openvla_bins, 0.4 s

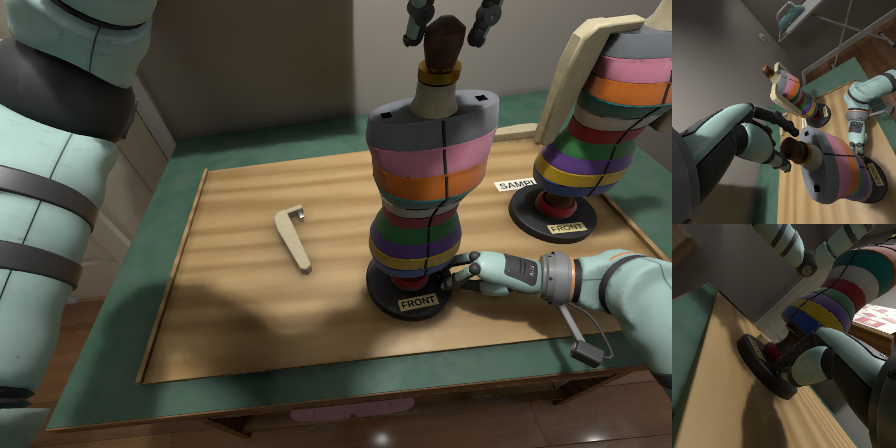R 162 87 450, -53 35 77, -77 -58 -27, 0, tips 10 42 102, 18 40 105, 2 45 107. L 78 -137 217, 12 64 76, -84 48 -27, 7, tips -4 -25 104, 28 -53 106, 5 -37 59. Base. Head 18 31. Camera 443, -10 -65 -75

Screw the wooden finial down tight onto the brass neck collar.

128 128 128 128 128 128 0 128 128 128 128 128 128 128 128 128 128 128 128 128 128 128 62 142 133 128 115 123 128 128 128 128 128 128 128 128 128
